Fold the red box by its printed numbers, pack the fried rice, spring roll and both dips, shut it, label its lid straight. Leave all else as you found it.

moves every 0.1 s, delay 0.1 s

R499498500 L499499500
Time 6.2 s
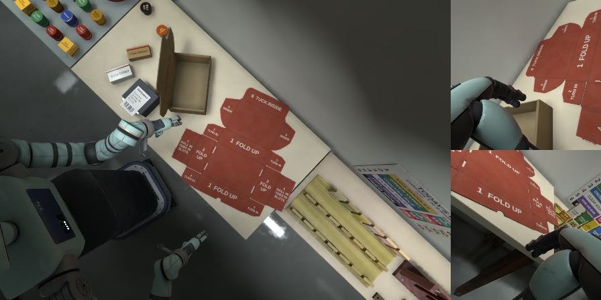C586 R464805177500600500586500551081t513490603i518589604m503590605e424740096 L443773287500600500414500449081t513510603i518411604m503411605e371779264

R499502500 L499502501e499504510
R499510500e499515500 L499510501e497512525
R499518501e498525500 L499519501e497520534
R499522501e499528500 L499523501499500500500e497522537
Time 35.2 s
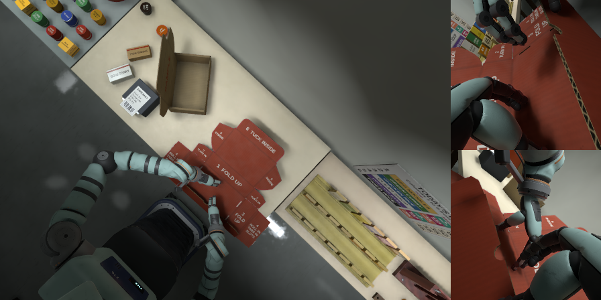C586 R485812212499597526494474596053t514506604i518570606m503571605e474809116 L477826236502600500405502531075t513504605i518416605m503417605e383776256

R491492488503502500500t496508500 Lt500501499m501496502
R481487476506503501500
R475492470508503501500
R476499468508502500500 Lm501495501
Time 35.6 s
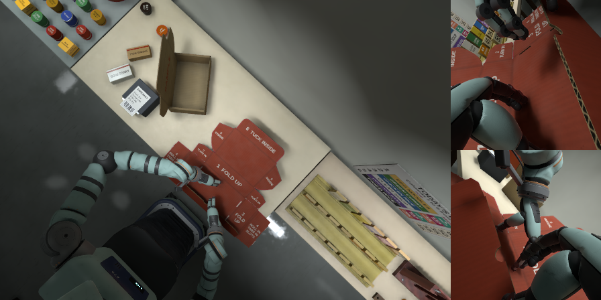C586 R481810207499596530496470595046t511512605i518570606m503571605e470811111 L477826237502600500405502531076t513505605i518416605m503417605e383776256

R491505464506500500500t500500499e478501455
R508509461505498501500t501497500
R522508462505495501500t502495500
R531505465506491501500t502495500e526480453 Lt499502500
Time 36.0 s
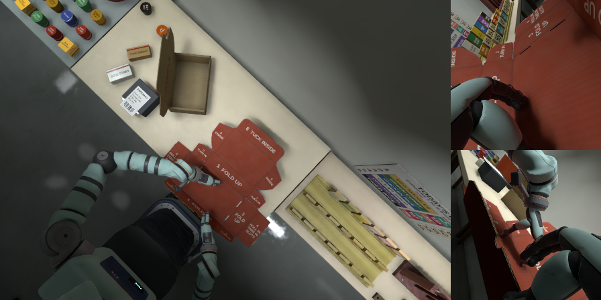C586 R478812190498592540496460592046t511513604i518570606m503571605e464809086 L477825237502600500405502531076t513504604i518416605m503417605e383776256

R534504466506489501500e528476458
R532503469506490501500t501498500e523477466
R520501482504494501500
R507499495 Lm501494501
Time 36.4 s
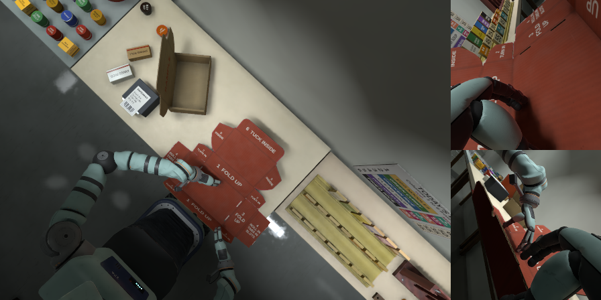C586 R492814176491588547483452586050t512509604i518570606m503571605e473801072 L477826236502600500405502531076t513505605i518416605m503417605e383776256

R500499500
hold
hold
Lm501493501
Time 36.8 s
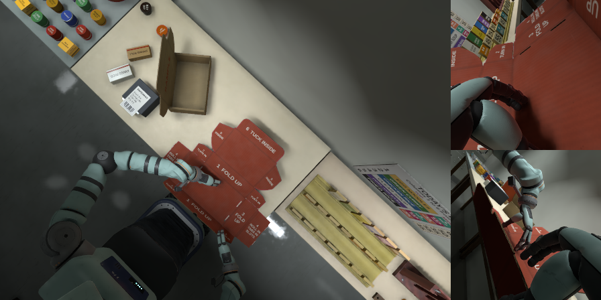C586 R492814176491587548483452586050t513508604i518570606m503571605e473801071 L477826236502600500405502531076t513505605i518416605m503417605e383776256

R505497505
R515493512498499499500
R519489523495498499500
R517486535493499499500 Lt500502499
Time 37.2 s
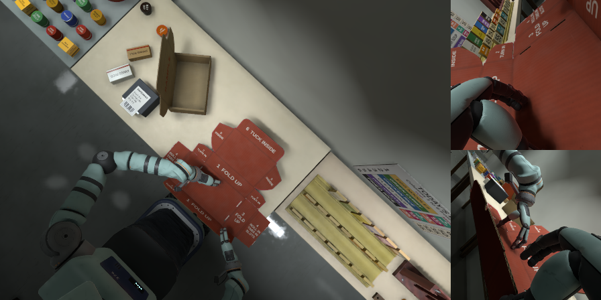C586 R497811181491589544481455587051t513508604i518570606m503571605e482799077 L477825236502600500405502531076t513505605i518416605m503417605e383776256

R506486542491500498500e535496545
R488487543490500497500e525499549 Lm502493500
R472493536490500497500e513501544
R460502525490500498500t500503500e501505535 Lm501492500
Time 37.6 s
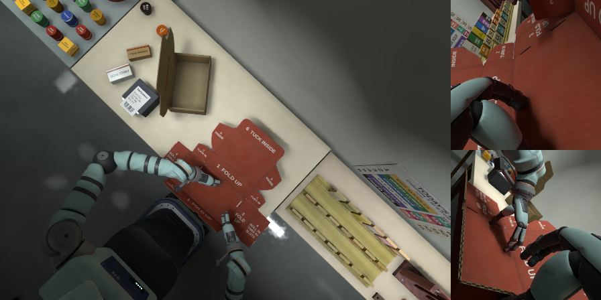C586 R493807198494595530479469593052t512506604i518570606m503571605e493798097 L477826237502600500405502531077t513506604i518416605m504417605e383776256

R465505514493500499500
R483502505497500499500t501503500 Lt499500500
R503490499501500500500t501503500
R518472495503500501500 Lt499501500
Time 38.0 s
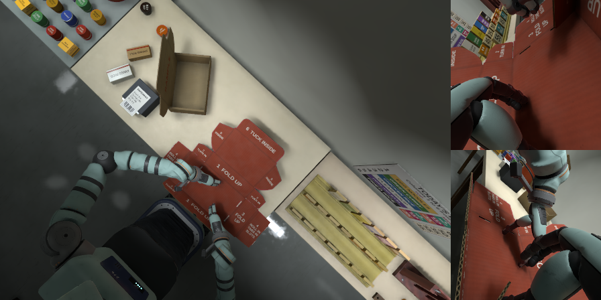C586 R485807201495597525479475595050t512508604i518570606m503571605e493799102 L477826237502600500405502531076t513505604i518416605m504416605e383776256

R530466497499504503500t501502500 Lm501492501
R541474505491511506500t501500500
R548487512483516508500t500499500 L499510499500501502500
R553497516479519509500t500498500e528468532
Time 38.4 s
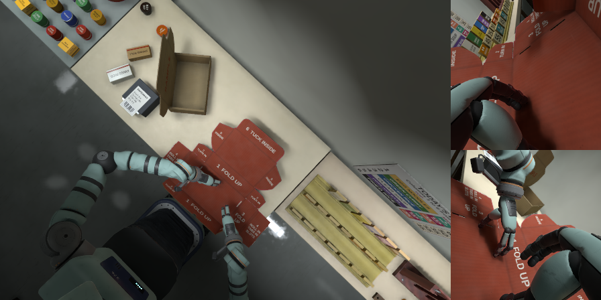C586 R499797202491598517491482598049t513510604i518570606m503571605e503791105 L477826237502600500405502531076t513505604i518416605m504417605e383776256

R556504517478521509500e522469536 L498510499
R557506517477521509500e518467539
R557507515477521509500e513465543
R556507514477522509500e507464548 Lt498501500m501491500
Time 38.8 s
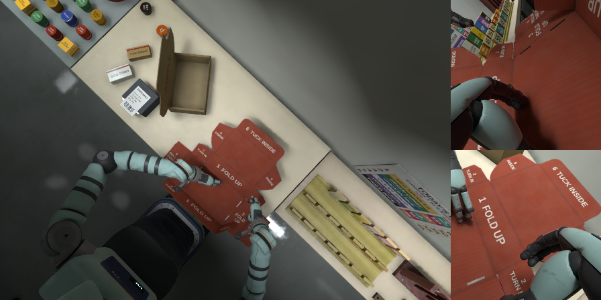C586 R523798208477597488522517596050t513508604i518570606m503571605e514776120 L477826237502600500405502531076t513505604i518416605m504417605e383776256

R547514512480519508500e499470548
R534526508485514505500e492481541
R519536504491508502500e488495529
R505543501e488508515 Lm500491500
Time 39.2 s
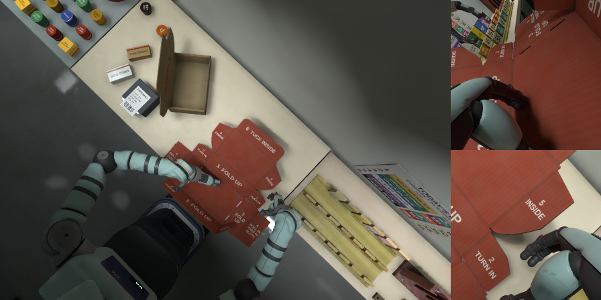C586 R541806212460587471540545580050t513508604i518570606m503571605e514763140 L477826237502600500405502531076t513505605i518416605m504417605e383776256

R492537499499501499500e492516500
R480520498500500499500
R476502495500500498500
R477489490498500496500 Lt498501499
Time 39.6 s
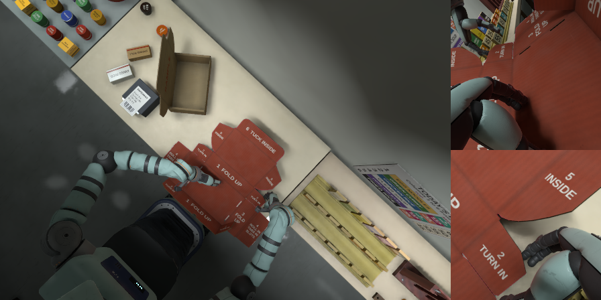C586 R535818211461587470542546578050t513508604i518571606m503571605e512770139 L477826237502600500405502532076t513505605i518416605m503417605e383776256

R476481488496494494500
R474475490494485491500
R471475499497478490500 Lm501491500
R469480512503475491500 Lm501490500
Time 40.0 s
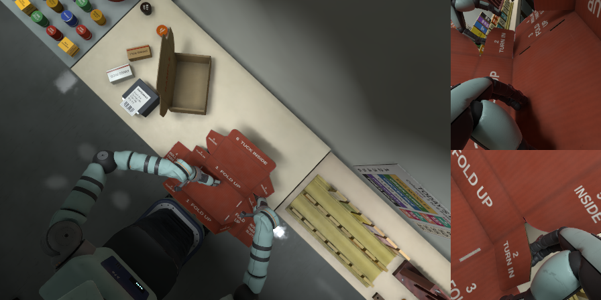C586 R524809207480589460533545583051t513508604i517571606m503571605e514770133 L477826237502600500405502531077t513505604i518416605m503417605e383776256

R470491524508475494500i500499499
R476505532512477497500
R485510527511483499500 Lt498501500
R494506512505492500500i501501500
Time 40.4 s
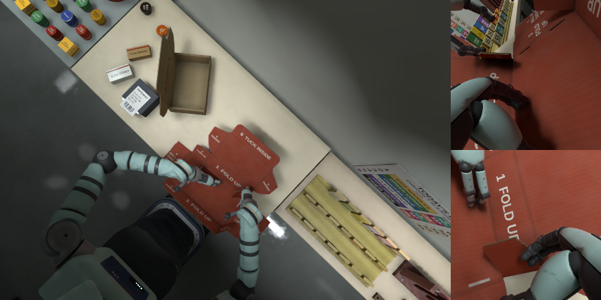C586 R514809218498595470507530595050t513508604i517570605m503571605e510773138 L477826237502600500405502531076t513505604i518416605m503416605e383776256

R502493497499501500500
R508475484494509501500
R510466476498508501500
R508468472507499501500e513497468 Lm500494500
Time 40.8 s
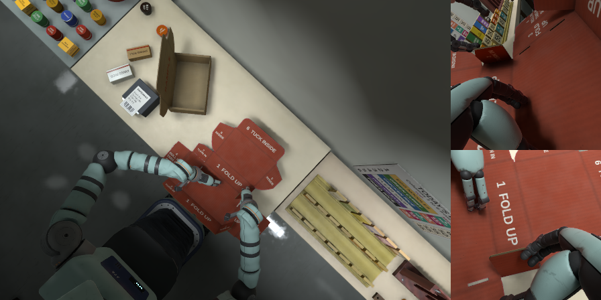C586 R516800213496595468513532594050t513508604i518570605m503571605e514769135 L477826237502600500405502532079t513505604i518416605m504412605e383776256

R505480468516491502500e506515454
R502495465523486502500 Lm500497500
R501506461526484502500 Lm500498500
R501510458526484502500 Lt498500500m500499501
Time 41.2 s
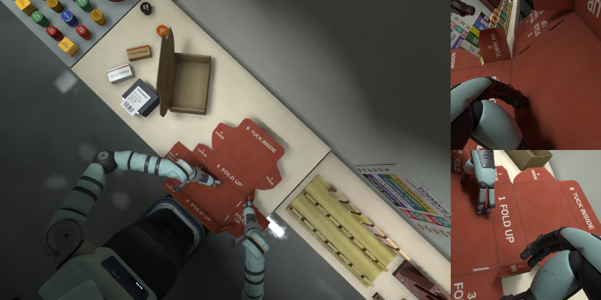C586 R517797199497600499494501600050t513508604i518570605m503571605e512780110 L477826236502600500405502532079t512506604i518416605m503412605e383776256

R503514453525486502500e464537437
R506520446523488502500e456533440 Lm501500501
R508525442519491502500e455524446 Lm501501501
R510528442515495503500e458516455
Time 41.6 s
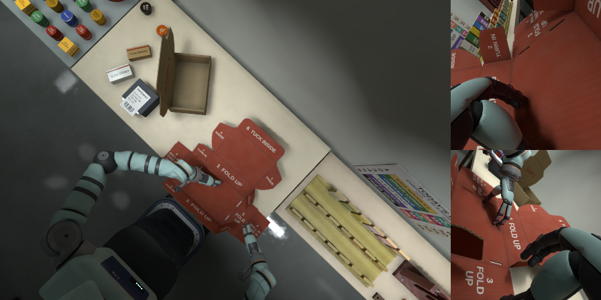C586 R519805177492594532476467591050t513508604i518570605m503571605e495794084 L477826236502600500405502532079t512506604i518416605m503413605e383776256

R509534453513497504500e461516472 Lt499499500m501502502
R508544470515498505500e463521494 Lm501503502
R504546488515499505500
R500537504512500503500 Lt499498501m501504502
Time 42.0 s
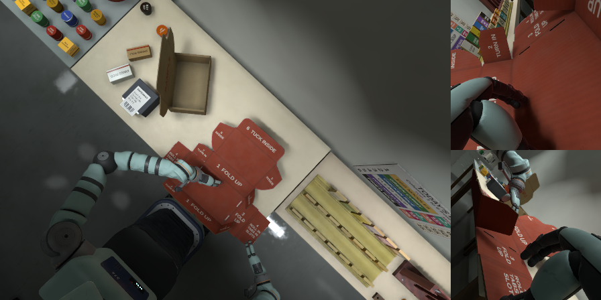C586 R521822164485584552476446580050t513508604i518570605m503571605e479802080 L477826236502600500405502532079t512506604i518416605m503413605e383776256

R496522514507501502500 Lm501505502
R493509520503500501500 L497509500t499497501
R493490518498501499500 Li500501500m500503501
R495467511494502498500 Lt500492502i500505501m500504501
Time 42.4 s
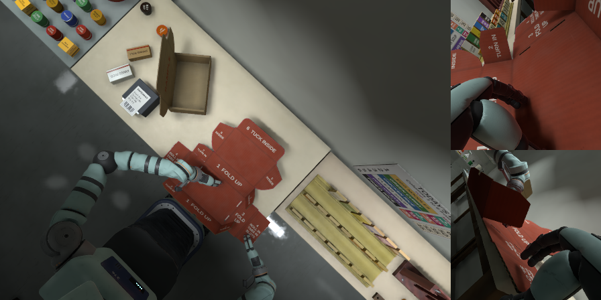C586 R519826171484581557478441577051t512507604i518570605m503571605e477805086 L478826236502600500405502532079t512506605i518416605m503413605e383777256

R493453509492503498500 Lt500485503i500509502m500506501
R487452513492503498500e517488493 Lt501480502i500511501m500508501
R482455519492503498500t501502500e518490500 Lt501482502i500510501
R477459524492503498500
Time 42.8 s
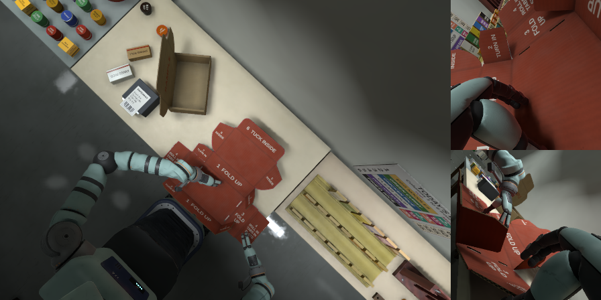C586 R515806176489588547479452585052t512507604i518570605m503571605e484800082 L477826236502600500405501532073t512503605i518421606m503415605e384776256

R472466527492503499500
R468472530492503499500t500502501e522493521 Lt501488501i500505501m500504501
R465479533493503499500t500503501e518496530 Lt501493501i500502501m500503501
R462486535494502499500e514499536 Lt500496500i500499500m500502500
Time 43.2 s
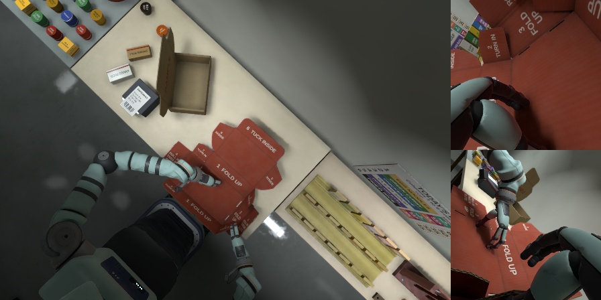C586 R501794189494593536483464591051t512507605i518570605m503571605e494796091 L477825236501600500405501532069t512500606i517422607m503417605e384776256

R461493536495501500500t501503500e507502540 Lt500498500i500498500m500501500
R461502536495500500500e500505542 Lt500499500
R470504527496500499500e497505533 Lt501500500i500497499
R486502513t502503500 Lt500501500
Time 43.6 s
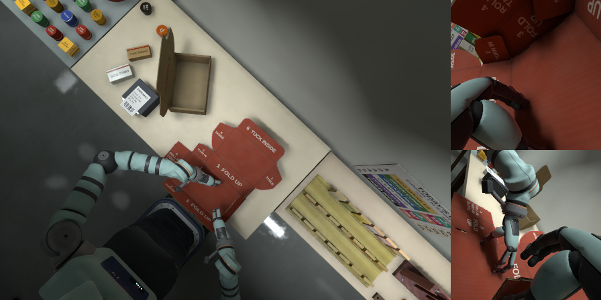C586 R486794203496596529483471594051t512508605i518570605m503571605e496798108 L477825236501600500405501532069t512500605i517422607m503417605e384776256

R505497494501500501500 Lt500502499i500496499m501500500
R523492474504500502500
R530490460505500502500e500493454 Lt500502500
R528489453506499501500e495493449 Lt500502500m500500501
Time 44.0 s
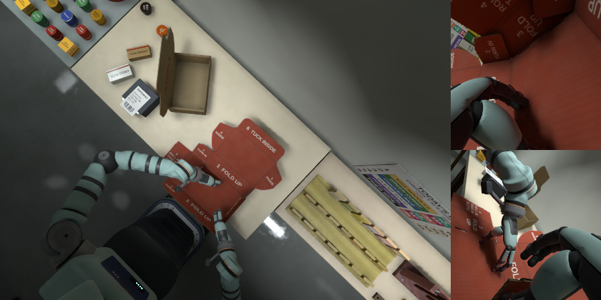C586 R493792194494594533483467593048t513510605i518570605m503571605e496796097 L477825236501600500405501532071t513501605i517420606m503417604e384776256

R519491462t501500499e494494459
R508495482502500500500t500499499e497496481 Li500498500
Rt499498500 Lt501502500
hold
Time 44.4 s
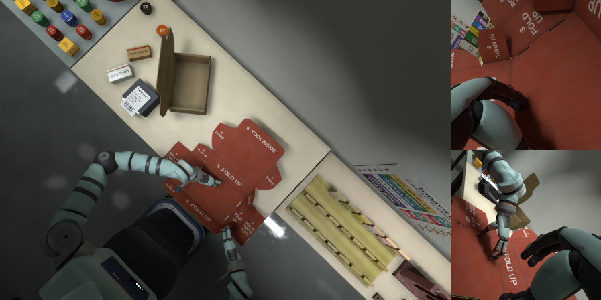C586 R498789184494593537483462591049t513509604i518570605m503571605e495794086 L478826236501600500405501532072t512502605i517417606m503417604e384776256

hold
hold
R497504528491504499500e519494533 L494502501500492501500t500497500i500505500m500501501
R495509555482508498500e532487566 L491494501500484501500t501485500i500513500m500505501
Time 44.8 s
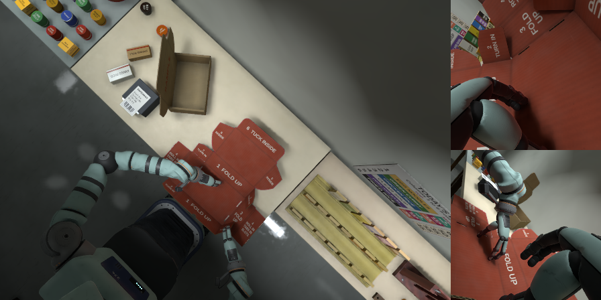C586 R498790188495595532485468593050t513508605i518570605m503571605e498794092 L477825236500600500404500527073t512502605i517418606m503416605e383776256

R495516562480509497500e524486574 L491487502499481500500t502471498i500521500m500512500
R494524554482508497500e508491566 L488480501500481499500t502464494i500523498m500513499
R494539535487505498500e492504542 L474472499500484494500t502470491i500521496m500514498
R496540516493502499500 L469472498500490492500t499515500i500493499m500502500
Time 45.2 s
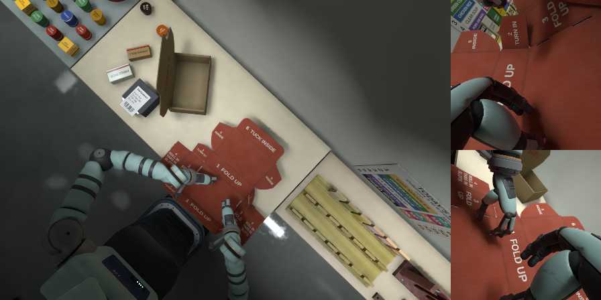C586 R497800209499600508494492600050t513508605i518570605m503571605e504790114 L473819237502600500400502503025t514472603i517440605m503428605e379776257

R497521504498500499500 L482484498500496496500t498519503i500491501m500505501
R499505500 L496496499500499499500t498525504i500485502m500497502
Lm500498500
Lt500507500m500497500
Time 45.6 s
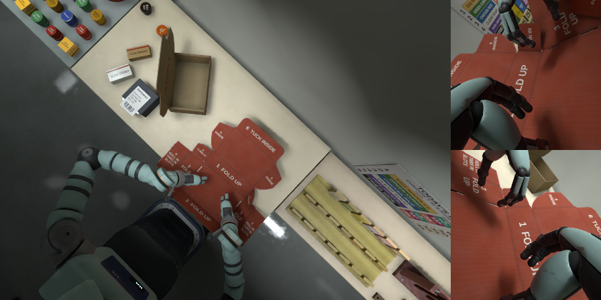C586 R496809211500600504495496600050t513508605i518570605m503571605e501792119 L466814237508600500400508497045t512489605i517431606m503431606e369776259

hold
hold
R499505499 L495495499500499499500
R500514500499500500500 L487490499500498497500
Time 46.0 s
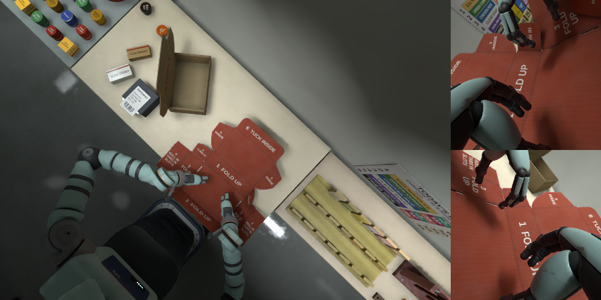C586 R496810211500600504495496600050t513508605i518570605m503571605e500793118 L466813237508600500400508496050t512492605i517430606m503430605e369776259

R499529503497500500500 L469481499501499491500
R498540505497500500500 L452473499501500485500
R497535504 L442477491500504482500
R498523501 L441487481500508481500
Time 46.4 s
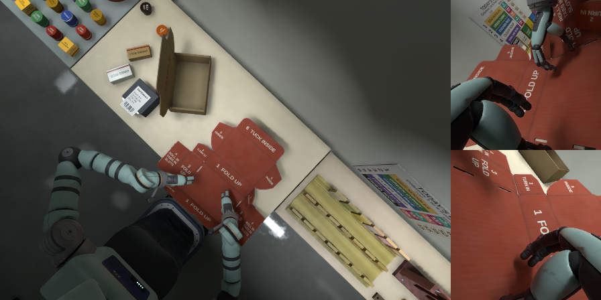C586 R496823213500600500495500600050t513508605i518570605m503571605e497796119 L451805237524597501403524496050t512492605i517430606m503430605e352773259

R499512499500500499500 L446500476500510482500
L456512476500510484500
R502508498 L479526484499507491500
Ri500500501m500499501 L501535495
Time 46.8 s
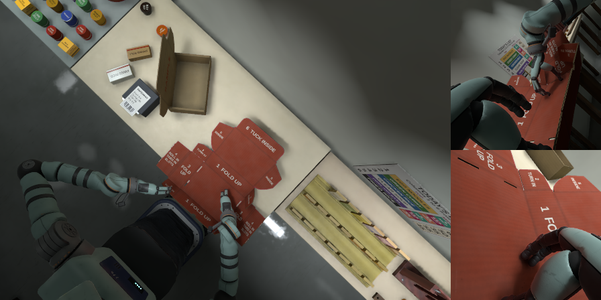C586 R496826213501600500495500600051t511508604i518571605m503572605e496797119 L430809227548588495413548509050t512492605i517430606m503430605e319769246

Rt502500500 L515522504
Ri499500501 L521502509500500502500
Rm500499501 L523490513501500504500
Rt502501501 L524485515501500505500
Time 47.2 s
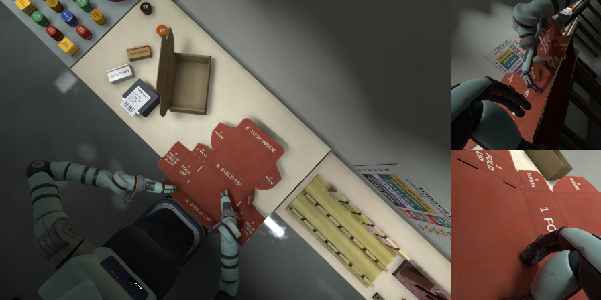C586 R496825213500600501494499600051t512507604i518570606m503571605e496797119 L438813230546589495412546510050t513492605i517430606m503430605e327772250

Ri499501500 L531483511501500507500
Rt503501501 L538483504501499509500
L538486490501500510500t500498500
Rt503502500 L535492477501500509500t500497500
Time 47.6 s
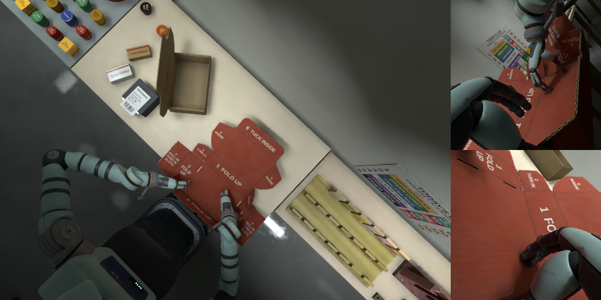C586 R496825214501600501494499600051t512507605i518570606m503570605e496797119 L452807232534594496407535510052t512494604i517430606m503430605e346772258

L528501468501500509500
L520510463501500508500t501496500
Ri499502500 L509518463501500506500
L500522467500500505500t502497500
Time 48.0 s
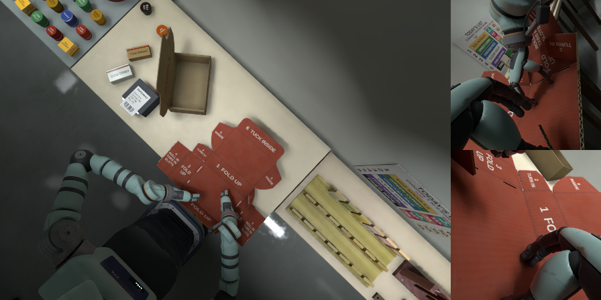C586 R496825213500600501494499600051t512507604i518570606m504571605e496797119 L460812217523597498403523510050t512492604i517430606m503430605e363782255

Rt503503501 L498514480t502498500
L499502496
L501485513500500498500
L501472524500499496500t502500500
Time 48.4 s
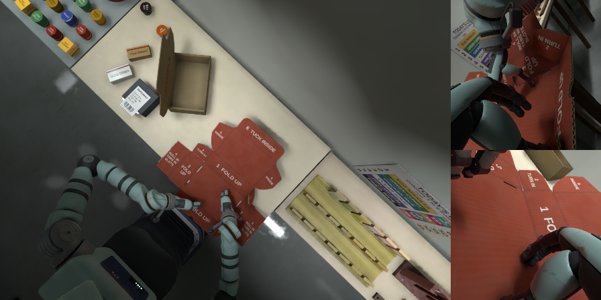C586 R496825213501600500494500600051t513508605i517571606m504571605e496797119 L460813214522598498403522510048t513490604i517430606m503430605e364783254

Rt502502500 L493469519500494492500t501501500
Rt501506500i500497500m500498500 L485473505500489488500t500502500
Rt501512499i500493500m500496500 L477491483500488488500
Rt501515498i500491499m500495499 L473510468500490490500t499502500
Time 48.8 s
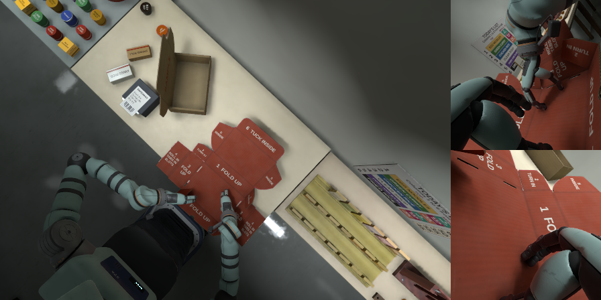C586 R496825213501600500494500600051t513508605i517571606m504571605e496797119 L454803216536593501407536498049t513491604i517430606m503430605e353786251

L480526473500494495500
Rt501512499i500492500m499497500 L492535486e481517475
Rt501507500i500496500m499501500 L506520503500500502500e501502498
Rt500504500i501498500 L517497517500500503500e518491517
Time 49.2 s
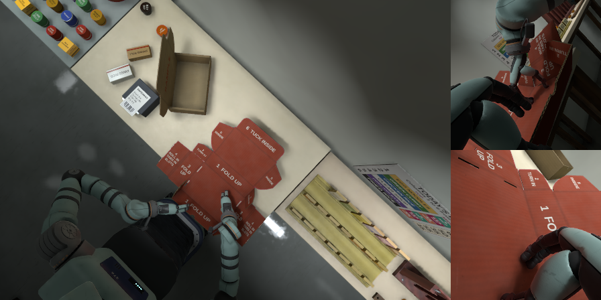C586 R496826213500600500495500600043t513511604i517568605m504566605e496797119 L449814209540592503409540493050t513492604i517430606m503430605e345795239

Rt500501500i501500500m500503500 L522486523499500504500
Rt500501500 L521481523499500504500
Rt500500501i500502501 L514468518500500503500
L507458517500500502500t499498500
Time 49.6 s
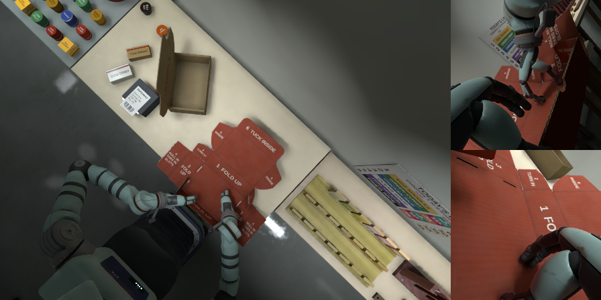C586 R496826213500600500495500600044t513511604i518567605m503568605e496797119 L457808218535594502407535493052t514494604i517430606m503430605e354789248

Rt500499501 L510468533496496507500
Ri500503500 L515484552491492513500t500499500
Rm500501501 L515495561487488518500
Rt500498500 L512502563485485522500
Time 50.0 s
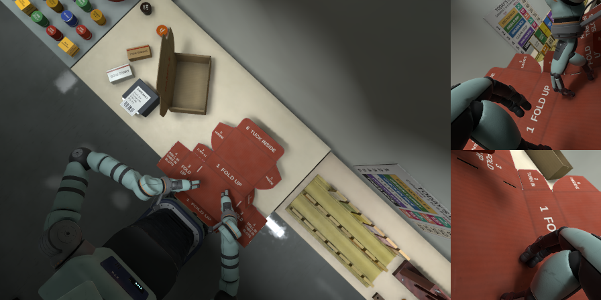C586 R496825213500600500495500600045t513511604i517566605m503569605e496797119 L463797239518598494403516479050t513492604i517430606m503430605e364772261

L509505563485484524500
L507506562484484524500
L507507561484484524500
L506510558485484524500
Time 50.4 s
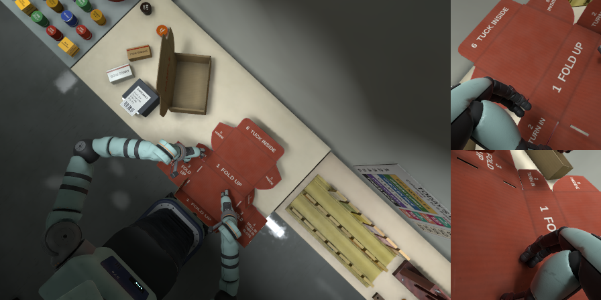C586 R496825213501600500495500600045t513511604i517566605m503569605e496797119 L465800266486594470413473458050t513492604i517430606m503430605e378759266

L504520545489487519500
L502531529493492513500
L501540512497496507500
L501542499
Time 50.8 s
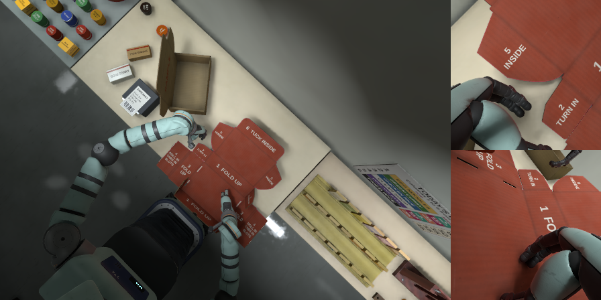C586 R496826213501600500495500600045t513510604i517566605m503569605e496797119 L466811280472584454427450452050t513492604i517430606m503430605e393758262

L500529485
L500511475
L496495475502500502500
L493484477504501504500
